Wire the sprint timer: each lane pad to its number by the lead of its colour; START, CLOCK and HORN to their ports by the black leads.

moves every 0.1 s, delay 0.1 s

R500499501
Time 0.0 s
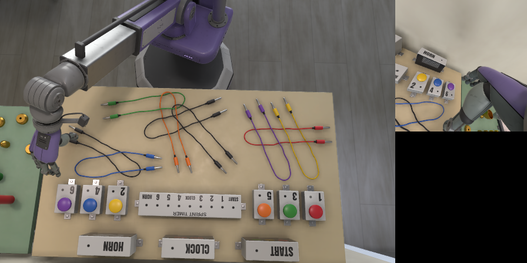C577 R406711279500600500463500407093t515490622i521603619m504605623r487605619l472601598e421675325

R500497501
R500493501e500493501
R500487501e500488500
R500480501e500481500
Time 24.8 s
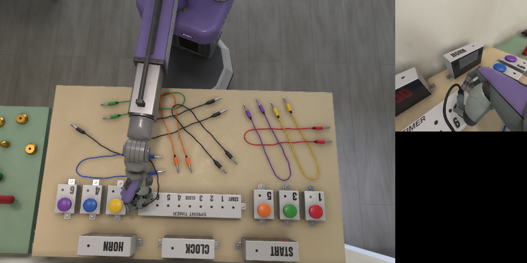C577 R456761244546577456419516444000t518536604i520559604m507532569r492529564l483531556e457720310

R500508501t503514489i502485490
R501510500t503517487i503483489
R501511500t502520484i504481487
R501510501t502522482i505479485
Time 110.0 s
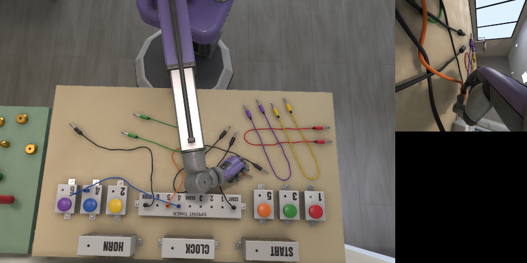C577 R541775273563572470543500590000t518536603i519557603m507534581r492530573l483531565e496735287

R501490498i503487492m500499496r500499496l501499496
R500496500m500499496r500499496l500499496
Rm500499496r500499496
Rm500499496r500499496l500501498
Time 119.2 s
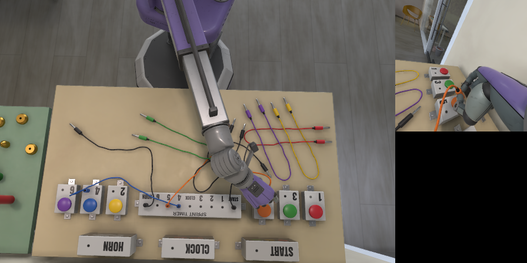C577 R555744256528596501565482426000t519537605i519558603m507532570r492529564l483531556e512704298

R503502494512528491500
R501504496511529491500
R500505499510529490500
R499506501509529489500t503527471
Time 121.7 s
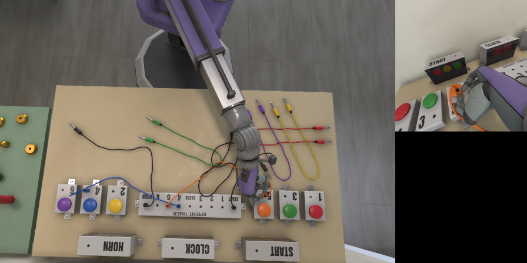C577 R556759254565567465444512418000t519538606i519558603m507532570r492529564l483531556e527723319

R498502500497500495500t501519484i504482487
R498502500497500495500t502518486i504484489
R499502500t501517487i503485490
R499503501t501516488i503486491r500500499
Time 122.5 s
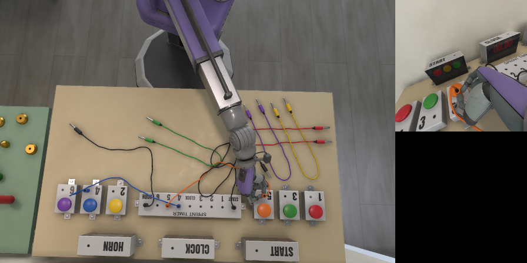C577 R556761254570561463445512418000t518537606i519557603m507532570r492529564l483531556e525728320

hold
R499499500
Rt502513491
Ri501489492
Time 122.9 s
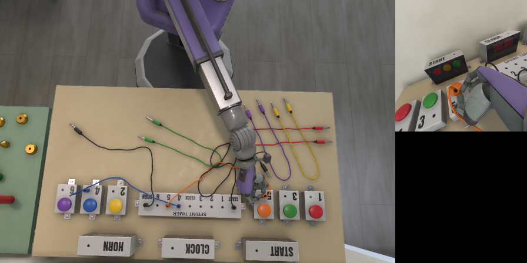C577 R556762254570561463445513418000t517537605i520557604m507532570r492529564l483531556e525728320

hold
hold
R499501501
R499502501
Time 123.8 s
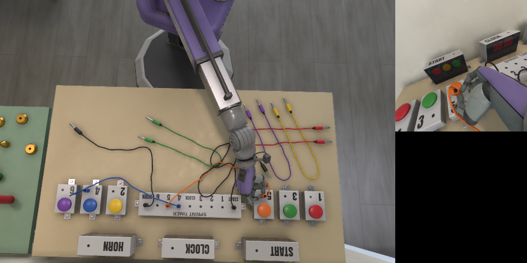C577 R556763254570561463445513418000t517537605i520557604m507532570r492529564l483531556e525729320

Rt500495498i499506501m500503511r499502512l500499509
Rt500489503i498513504m499503513l499501511
Rt499488504m499503510r499502505l499502509
Rt500492503r500501503l500501503
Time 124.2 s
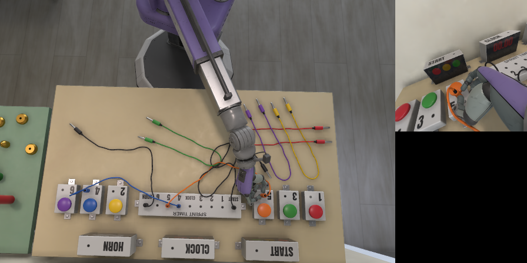C577 R556763254570561463445512418002t517532604i519563605m506535583r491531575l482531566e525729320

Rt500496499i499502500r500500502l500501502
Rl500501502
Rt500500498l500501503
hold
Rt500501500
hold
R500499500t500501500
R501499500
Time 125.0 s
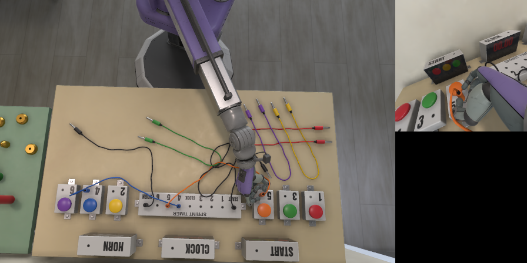C577 R556763254570561463445513418008t517528604i518567605m506536587r491531578l482532570e525729320

R503499499
R504500498501500502500
R504500498502500504500t500500501
R504499498503500504500
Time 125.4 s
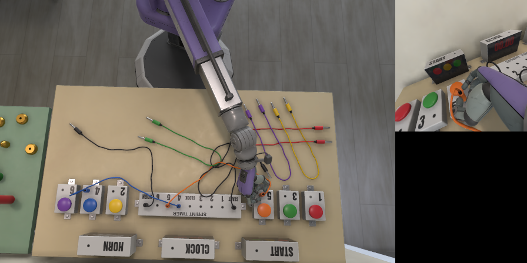C577 R557763253569562463445512418008t517529603i518567605m506536587r491531578l482532570e526729319

R503499499502500503500
R501499500
hold
Rt501500500
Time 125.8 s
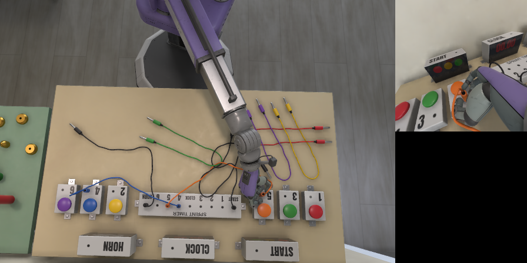C577 R558763253566566465444512418008t517529604i518567605m506536587r491531578l482532570e528728318

hold
hold
R498499502t500504500i500497500
R497500503t500505500i501495500
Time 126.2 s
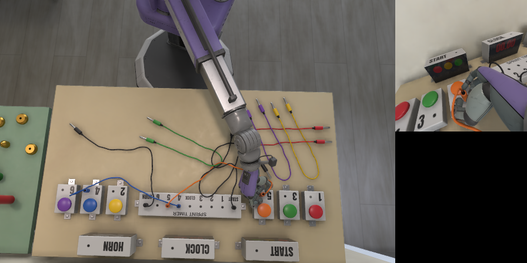C577 R558763253566566465444512418008t518529604i518566605m506536587r491531578l482532570e528728318

R496500504i501495499
R497499503i501495499
Rt500502500i501495499
Rt500500499i499500500
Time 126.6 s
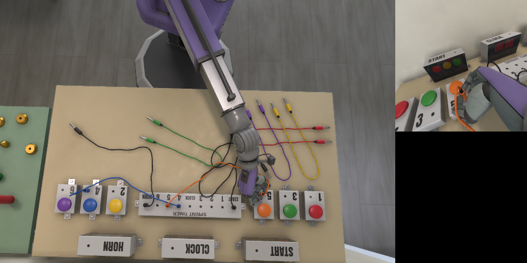C577 R557763254566566465444512418000t518533605i519561604m506536587r491531578l482532570e527728319

R499499501t501510494i502489493m500499498r500500497l501500499
Rt503522486i505479484m501498496r500499496l501499496
Rt504528479i507474476m501498496r500499496l502499496
Rt504528480m500498496r500499496l502499496
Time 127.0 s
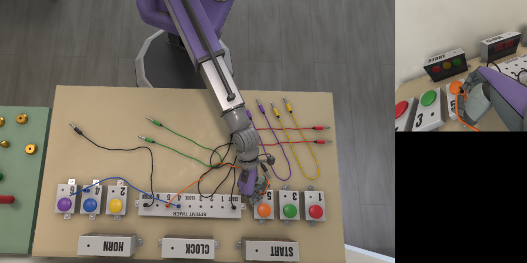C577 R557764254566566465444512418000t517536603i519558603m506535584r491531576l482532568e527728319

Rm500498496r500499496l502500496
Rm500499496r500499496l501499496
R499499500t505527479i507475477m500499496r500499496l501499496
Rm500499496r500499496l500499496
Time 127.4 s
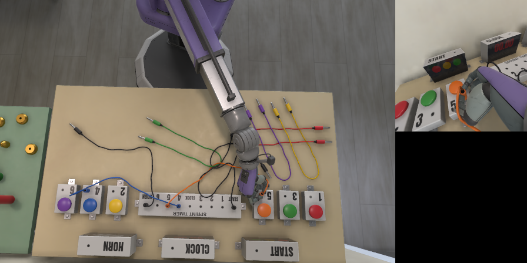C577 R557763254566566465444512418000t517537603i519558603m507533579r492529572l484531562e527728319

Ri507474476m500499496r500499496
Rm500499496r500499496
Rt505527478m500499496r500500496l500501498
hold
Rm500500497r500500497
Rr500500497
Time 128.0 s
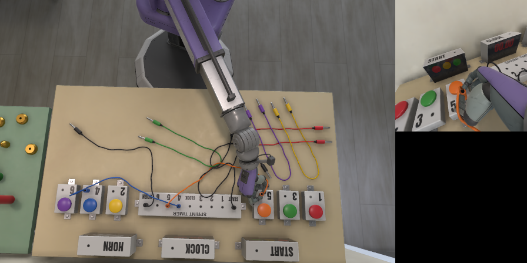C577 R557764253566566465444512418000t517537603i519559604m507531572r492529566l483531557e527728319

R499499500
R499501500
R499503500
R499505500
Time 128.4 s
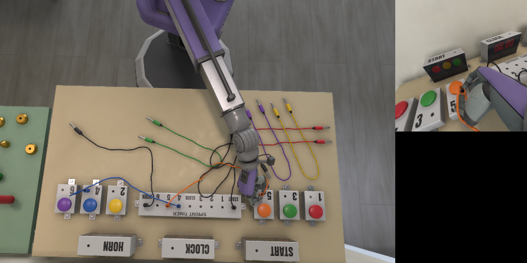C577 R557764253566566465444512418000t517537603i519559604m507532571r492528565l483531557e527728318

R499507500
R499509500
R499510500
R499510501
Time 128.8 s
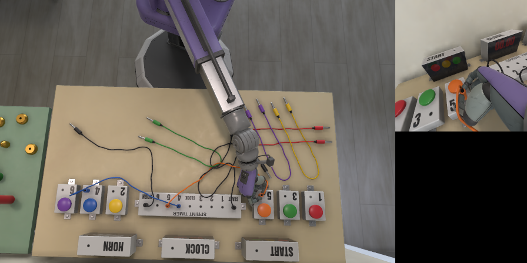C577 R557766253566566465444512418000t518537603i519559604m507532571r492528565l483531557e527730318

R499511501
R499512501501501500500
R498511501
R498509501
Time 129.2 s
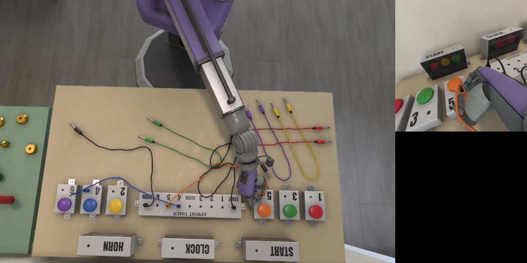C577 R557769253566566464444512418000t518537603i519559604m507532571r492528565l483531557e527732318

R498508501
hold
hold
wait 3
R499503501t503524482i506476479m500501501l500500502
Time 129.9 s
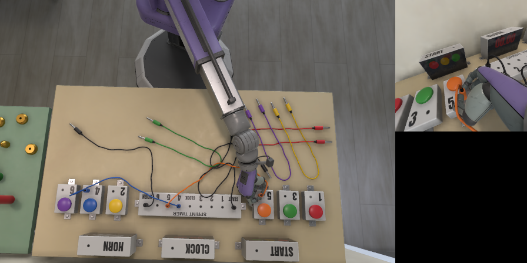C577 R557769253566566464444512418000t519537603i519559603m507532571r492528565l483531557e528733318

R499500501t501514493i503486491m500502507r500500503l501499505
R500499500t499499501i500501500m500502509r500502510l500500509
Rt498492501i499507501m499503513r500502508l499502512
R499500501t498491501i499508501r500501505l499502509
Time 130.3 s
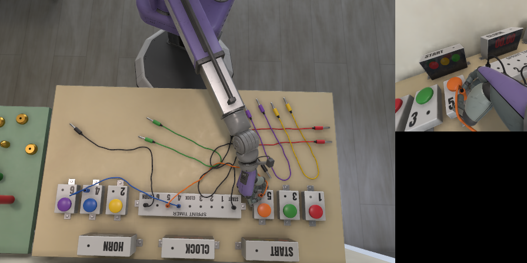C577 R557769253566567465444512418000t518536604i519561604m507533578r492529572l483530563e528732318

R498499501t498491501i498507501m500502507r499501503
R496497503t499495501i499502501r499501503
R493495505t500497500m500501501l500501502
R487491508i500499500
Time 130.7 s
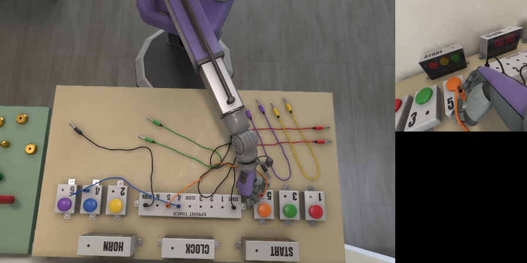C577 R557769253566566465444513418010t517526605i517568605m507536587r491531577l482532569e527732318

R482486510t501500500
R481483510t500501500
R484482509t500503500
R490488506
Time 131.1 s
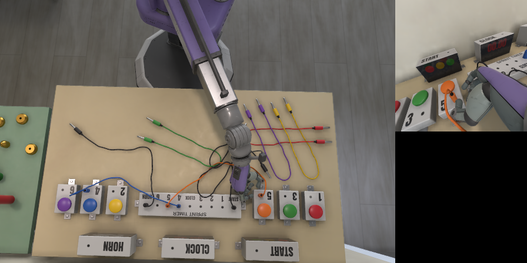C577 R550764257566566464444512418010t517526605i518567605m506536587r491531578l481533570e522728322

hold
hold
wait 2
R499497501e500498499
R499493501e500494499
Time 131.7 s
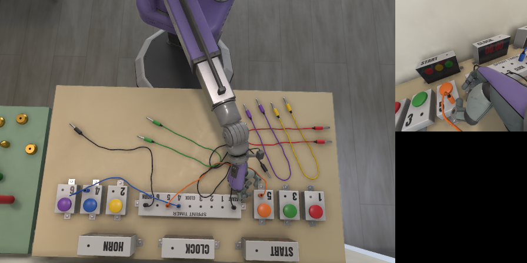C577 R549762258566566465444513418008t517528604i518567605m506536587r491531578l481533570e520726323

R499487501e500488499
R500481500e501482499
R500475500e501476499
R500470501e500472499
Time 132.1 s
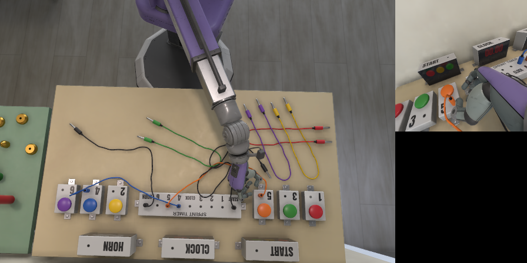C577 R549757258566566465444513418008t517528604i518567605m506536587r491531578l481533570e520721323

R499470501e500472500
R499472501e500474500
R499475501e500476499
R499474501e500476500
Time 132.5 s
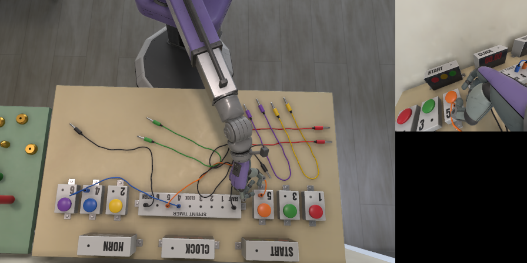C577 R549746258566566465444513418008t517528604i518567605m506536587r491531578l481533570e520711323

R499478501e500479499
R499478500e500479499
R500476500e500477499
R500474501e500475499
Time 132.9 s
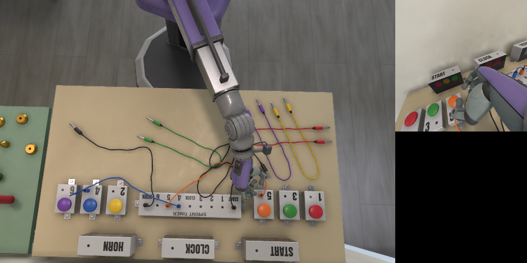C577 R549737258566566465444513418008t517528604i518567605m506536587r491531578l481533570e519702323

R499473501e501475500
R499478501e500479500
R499478501e500479499
R500477501e501478500
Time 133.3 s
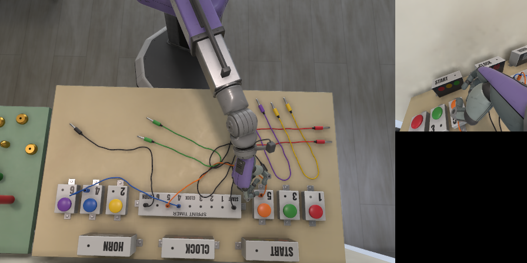C577 R549727258566566465444513418008t517528604i518567605m506536587r491531578l481533570e519692323

R499478501e500479499
R499484501e501484499
hold
hold
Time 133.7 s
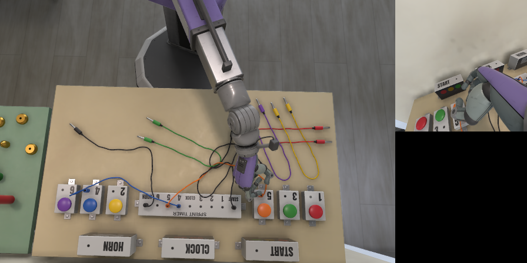C577 R549720258566566465444513418008t517528604i518567605m506536587r491531578l481533570e519684323

hold
hold
hold
R496498502504499501500
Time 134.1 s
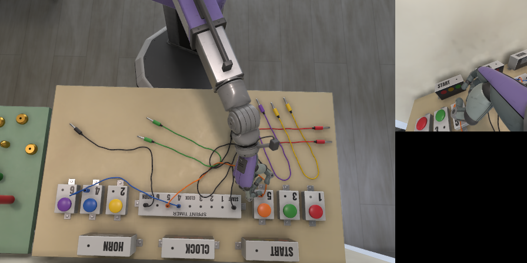C577 R549720258566566465444513418008t517528604i518567605m506536587r491531578l481533570e520684323

R492497504508499502500
R482497508511499504500
R473497512511498505500
R462497518511497507500
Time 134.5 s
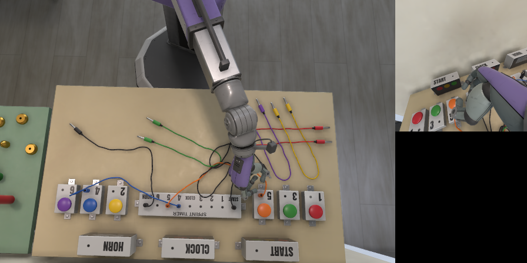C577 R544719260564572473444519419008t517528604i518567605m506536587r491531578l481533570e517680322

R453497523511497509500
R445497527511497511500
R441498529510496513500
R439498530510495514500
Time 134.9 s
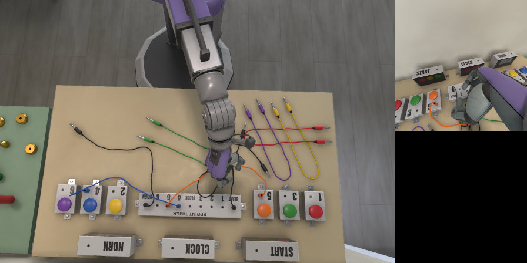C577 R525719269555583487444524420008t517528604i518567605m506536587r491531578l481533570e505674324

R439498530509495515500
R439498530509495516500
R438498530508495517500
R438498531508494519500
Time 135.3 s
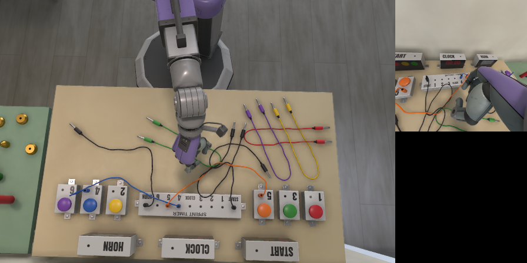C577 R500719281537593500446522419008t517528604i518567605m506536587r491531578l481533570e491669330

R439500531508493520500
R441504530509492523500
R442511529509491525500
R448521526509491527500
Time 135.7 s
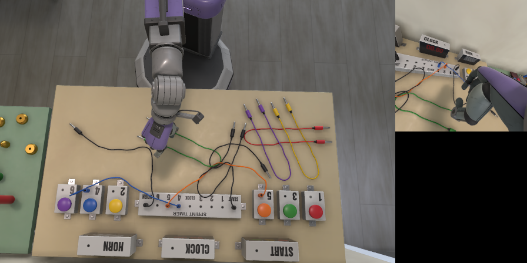C577 R475720293510599513448516416008t517528604i518567605m506536587r491531578l481533570e480668337

R455532523509491528500
R465542518508491529500
R473551514508490529500
R482558510508490529500
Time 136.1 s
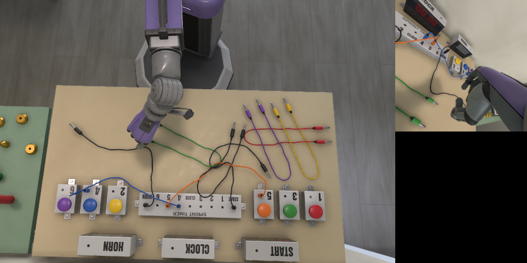C577 R457734302472593523454508411008t517528604i518567605m506536587r491531578l481533570e478679341

R488562508507491528500
R496560505506491525500
R500556502505492522500
R502547501503494515500
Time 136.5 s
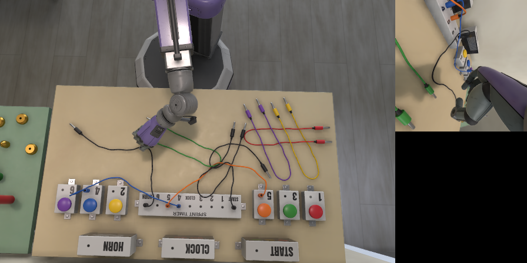C577 R452757305438574525464502407008t517528604i518567605m506536587r491531578l481533570e486705342

R501539501502497509500
R500529501
R500522500500500501500
R500511500
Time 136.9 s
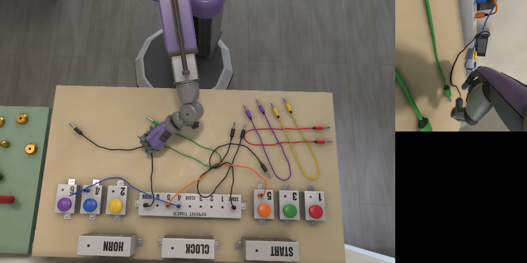C577 R452772305428565525468500405008t517528604i518567605m506536587r491531578l481533570e490724342

hold
R499500501
hold
hold
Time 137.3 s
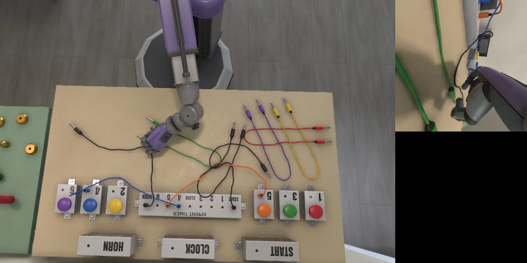C577 R452774304429566524467500405008t517528604i518567605m506536587r491531578l481533570e490727341

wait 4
R500502501
R501505501
R501508501
R500509501
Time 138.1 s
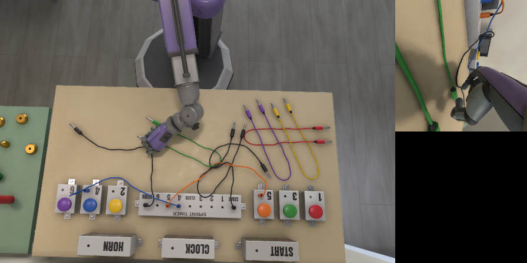C577 R453775305429566524467500405008t517528604i518567605m506536587r491531578l481533570e491728341

R499509501
R499507501
R499504500
hold
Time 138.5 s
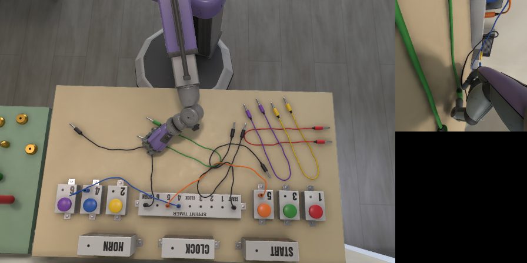C577 R453779305429566524467500405008t517528604i518567605m506536587r491531578l481533570e491731341

hold
R500499501
hold
R500500501t500502499i500496499
R499502501t501504499i501495499
hold
R499501500t500503500i501495499
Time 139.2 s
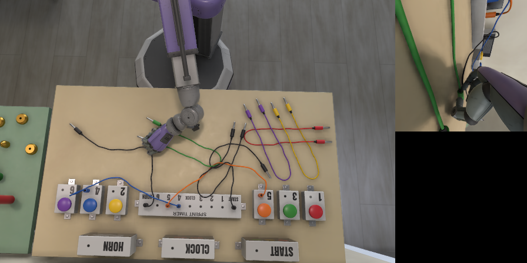C577 R453779305429566524467500405005t517530604i518564605m506536587r491531578l481533570e491731341

Ri501496499
Rt500502500i501496499
Rt500503498i500496498l501500500
Rt502514492i503486491m500499497r500499496l502499497
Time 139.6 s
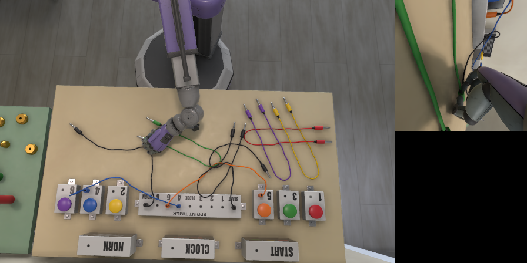C577 R453780304429566524467500405000t517533604i519560604m506536587r491531578l481533570e491732341

Rt503520488i504481486m500498496l502499496
Rt502515491i503486490m500498496r500499496
Rt501514492i502488493m500498496r500499496l502500496
R500499501m500498496r500499496l502500496
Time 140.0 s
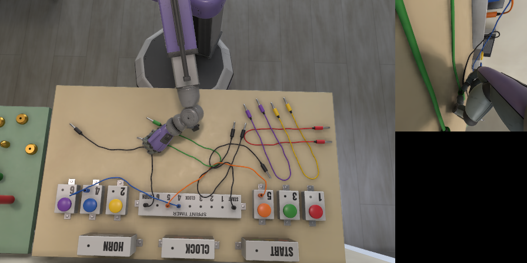C577 R453780305429566524467500405000t518535604i519558603m506535583r491530575l482531567e491732341

R500497501t502515491i502486492m500499496r500499496l501500496
R500494501t503518488i502483488m501499496r500499496l501499496
R500488500i502483488m501499496r500499496l500499496
R501483498t502514491i503487492m500499496r500499496l500500496
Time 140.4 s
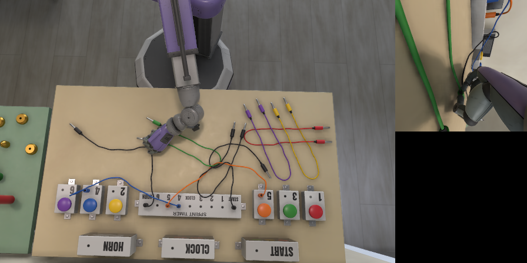C577 R453779305429566524467500405000t518536605i519558603m507533578r491529571l483531561e491731341

R503480496i503487492m500499496r500500496
R503483496t501514490m500499496r500500496
R501490499m500500497r500500496
hold
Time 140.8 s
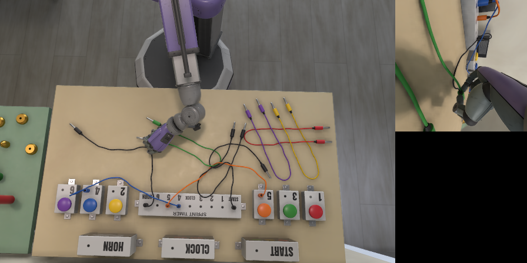C577 R454772303429566524468500405000t518535605i519558603m507532573r492529566l483531557e492725340

Rm500501498l501500500
R499500500
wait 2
R500490501498501499500
R500479500496503497500
